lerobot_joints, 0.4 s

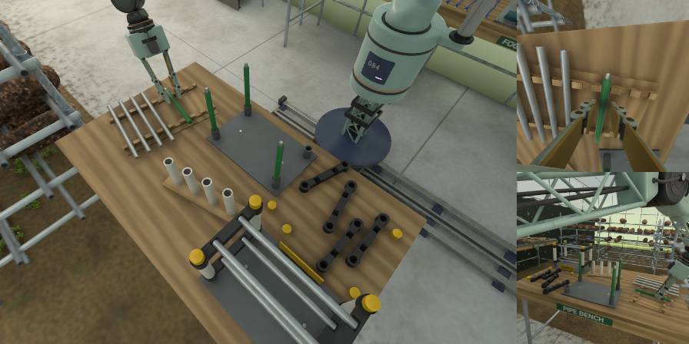R joints 37 69 53 21 70 -125, 891 -505 49, 7 37 -93, -98 20 0, 34. Torso joints 150. Camera 1248 312 777, -39 -36 -85, -69 72 1
{"j1.pos": 37.0, "j2.pos": 68.8, "j3.pos": 52.7, "j4.pos": 21.1, "j5.pos": 69.7, "j6.pos": -125.0, "grip.pos": 19, "t1.pos": 150.1}

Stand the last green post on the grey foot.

{"j1.pos": 37.0, "j2.pos": 69.4, "j3.pos": 52.9, "j4.pos": 21.3, "j5.pos": 68.8, "j6.pos": -124.9, "grip.pos": 19, "t1.pos": 150.2}
